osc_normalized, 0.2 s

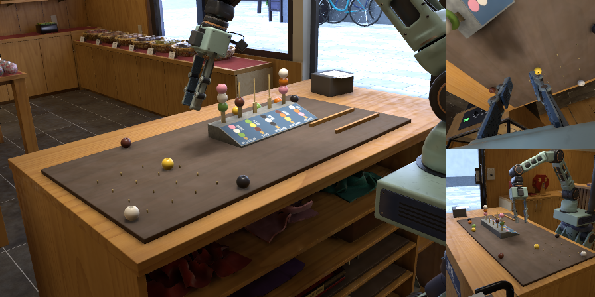R 617 200 160, 8 38 -92, -97 22 0, 41. Base. Camera -357 881 468, 73 -58 -35, -63 -77 -5

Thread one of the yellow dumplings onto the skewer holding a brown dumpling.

[-0.079, 0.247, -0.167, -0.029, 0.004, 0.001, 0.40, 0.000, 0.000, 0.000]
